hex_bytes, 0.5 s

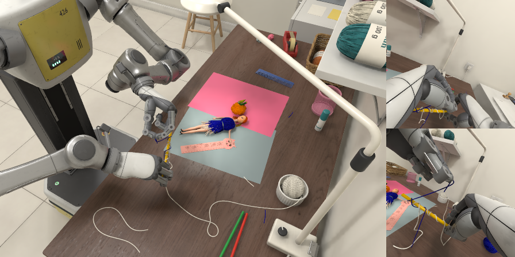R -86 705 437, 37 91 19, 92 -33 -23, 3, tips 17 41 134, 25 60 135, 7 61 135, -11 56 132. L -97 598 481, -13 50 -85, -99 -1 15, 0, tips 19 -46 121, 20 -56 122, 7 -48 68, -11 -47 60. Camera 833, 0 76 65, 100 0 0

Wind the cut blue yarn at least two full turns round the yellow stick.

801801800800800800FFF8008008008008008008008008008008008006453F1849800800800FFF800800800800800800800800800800800800
